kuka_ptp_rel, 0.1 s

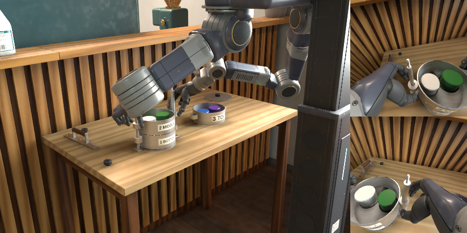R joints 28 29 -81 100 2 -67 81, 472 44 108, 8 46 -88, 98 -18 0, 44, tips 15 17 124, 24 76 125, 6 76 125, -10 41 64, -22 39 57. L joints 83 68 -113 105 49 -31 58, 474 239 110, 8 -46 -88, -99 -17 0, 44, tips 15 -17 124, 24 -76 125, 6 -76 125, -10 -40 63, -21 -39 58. Torso joints 621. Base. Camera -538 959 579, 70 -63 -34, -68 -74 -2

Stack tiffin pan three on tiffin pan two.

R: PTP_REL {A1 2.51, A2 0.18, A3 -0.37, A4 1.90, A5 1.38, A6 -0.80, A7 -1.72}
R: GRIP(44.2)
L: PTP_REL {A1 0.43, A2 3.06, A3 0.29, A4 0.14, A5 4.52, A6 1.03, A7 -2.10}
L: GRIP(43.6)
